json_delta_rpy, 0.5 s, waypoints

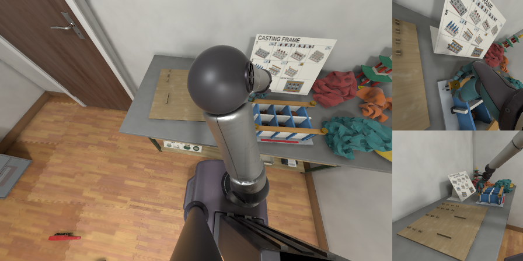R 507 -69 119, 0 0 -100, 80 -60 0, 23, tips 15 28 125, 24 66 126, 6 67 126, -10 40 66, -21 39 60. Base. Camera 4 163 671, 44 6 -90, 14 -99 0

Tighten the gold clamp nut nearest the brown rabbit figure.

{"arm": {"position": {"x": -1.0, "y": -0.2, "z": -0.8}, "rotation": {"roll": -0.2, "pitch": -0.4, "yaw": 0.0}, "grip": 0.04, "thumb": {"thumb_x": 3.0, "thumb_y": 27.3, "thumb_z": -10.3}, "index": {"index_x": -1.6, "index_y": -14.9, "index_z": -5.0}, "middle": {"middle_x": -1.0, "middle_y": -14.4, "middle_z": -6.3}, "ring": {"ring_x": 0.0, "ring_y": 0.0, "ring_z": -5.3}, "little": {"little_x": 1.4, "little_y": 1.0, "little_z": -5.3}}, "base": {"forward": 0.1, "left": 0.0, "turn_left": 0.0}}
